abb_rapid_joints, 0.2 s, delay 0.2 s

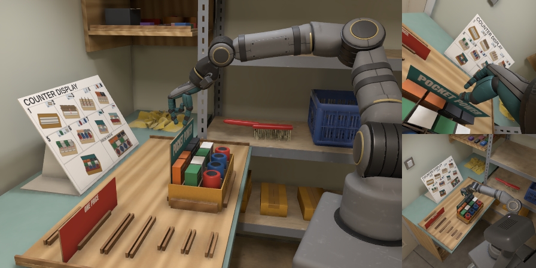R joints 72 45 86 99 -58 44 20, 554 -50 203, 2 0 -100, 99 13 2, 5, tips 12 26 105, 13 50 106, 5 37 57. Torso joints 511. Base. Camera 77 688 461, 46 -83 -32, -87 -49 1
MoveAbsJ [72.2,45.2,86.1,99.0,-58.2,44.4,19.9], vmax, fine, tool0;
g_MoveTo 5.3;
Set_thumb [12.0,25.8,105.0];
Set_index [13.1,50.5,105.6];
Set_middle [5.1,36.9,57.4];
Set_torso [510.8];
Set_base [0.0,0.0,0.0];

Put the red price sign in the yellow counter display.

MoveAbsJ [56.0,42.6,81.3,96.1,-61.6,43.9,29.9], vmax, fine, tool0;
g_MoveTo 7.2;
Set_thumb [13.0,25.4,105.0];
Set_index [13.0,54.1,105.7];
Set_middle [5.1,36.3,61.7];
